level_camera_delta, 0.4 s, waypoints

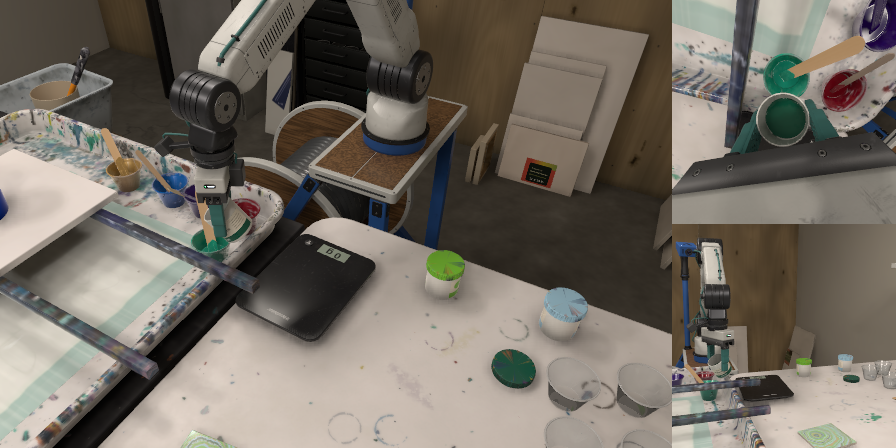R -193 602 749, -1 100 0, -1 0 100, 57. Camera 715, 0 63 77, 100 -1 0

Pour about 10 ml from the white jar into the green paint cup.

R492508505501500470487
